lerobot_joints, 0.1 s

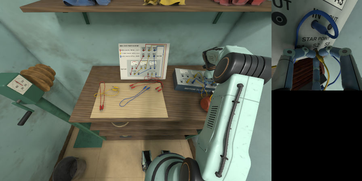R joints 25 44 66 -33 66 106, 505 -389 995, -22 -50 -84, -38 -75 55, 13, tips 0 -11 130, 14 6 133, -15 7 132. Torso joints 279. Base. Camera 47 209 1521, 60 -1 -80, -1 -100 0
{"j1.pos": 24.8, "j2.pos": 44.5, "j3.pos": 65.5, "j4.pos": -32.9, "j5.pos": 66.4, "j6.pos": 106.4, "grip.pos": 9, "thumb_x.pos": 0.0, "thumb_y.pos": -11.4, "thumb_z.pos": 129.5, "index_x.pos": 14.1, "index_y.pos": 6.0, "index_z.pos": 132.6, "middle_x.pos": -14.6, "middle_y.pos": 6.8, "middle_z.pos": 132.3, "t1.pos": 278.9, "forward.pos": 0.0, "left.pos": 0.0, "turn_left.pos": 0.0}

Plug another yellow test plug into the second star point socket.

{"j1.pos": 24.9, "j2.pos": 44.7, "j3.pos": 65.2, "j4.pos": -32.9, "j5.pos": 66.5, "j6.pos": 106.3, "grip.pos": 15, "thumb_x.pos": 0.0, "thumb_y.pos": -16.8, "thumb_z.pos": 131.3, "index_x.pos": 17.3, "index_y.pos": 9.3, "index_z.pos": 132.8, "middle_x.pos": -16.6, "middle_y.pos": 9.3, "middle_z.pos": 132.4, "t1.pos": 279.0, "forward.pos": 0.1, "left.pos": -0.1, "turn_left.pos": 0.0}
